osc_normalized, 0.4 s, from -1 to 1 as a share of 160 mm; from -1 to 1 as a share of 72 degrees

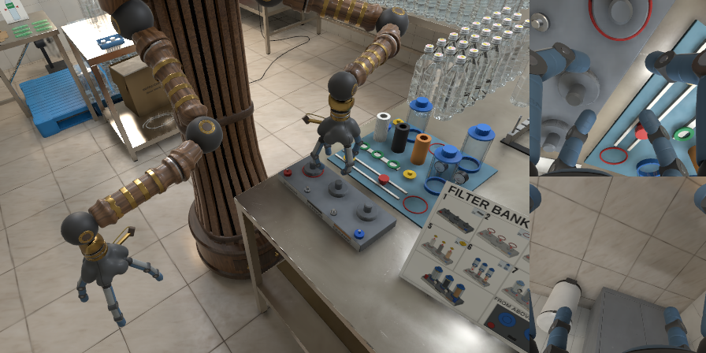R 625 -553 -7, 0 0 -100, 99 -17 0, 195, tips 0 -110 179, 109 0 179, 0 109 179, -109 0 179. L 581 222 113, 0 -1 -100, -100 9 0, 88, tips 0 54 179, 53 0 179, 0 -54 179, -53 0 179. Base. Camera 1322 -325 924, -68 26 -69, 43 90 -8

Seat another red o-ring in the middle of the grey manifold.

[0.000, 0.000, 0.000, 0.000, 0.000, 0.000, -1.00, 0.000, 0.000, 0.000, 0.000, 0.000, 0.000, 0.000, 0.000, 0.000, 0.000, 0.000, 0.000, 0.036, 0.027, -0.021, 0.000, 0.000, 0.000, 0.11, 0.000, 0.000, 0.000, 0.000, 0.000, 0.000, 0.000, 0.008, 0.000, 0.000, 0.000, 0.000, 0.000, 0.000, 0.000]
